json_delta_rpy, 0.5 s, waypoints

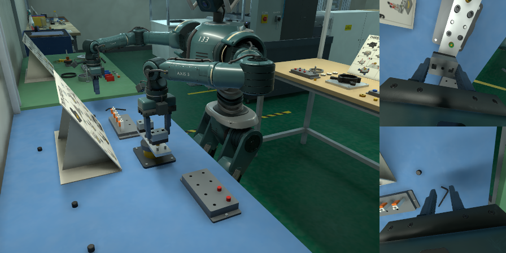R 482 -359 107, 0 1 -100, 1 -100 -1, 30. L 385 263 135, 1 0 -100, -100 -10 -1, 56. Base. Camera 660 1094 556, -38 -82 -42, -91 42 1

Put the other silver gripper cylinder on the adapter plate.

{"right": {"position": {"x": -0.1, "y": -0.1, "z": 0.1}}, "left": {"position": {"x": -9.9, "y": -5.4, "z": -16.0}, "rotation": {"roll": -0.1, "pitch": 0.1, "yaw": -4.2}, "grip": 0.42}, "base": {"forward": -0.1, "left": 0.1, "turn_left": 0.0}}
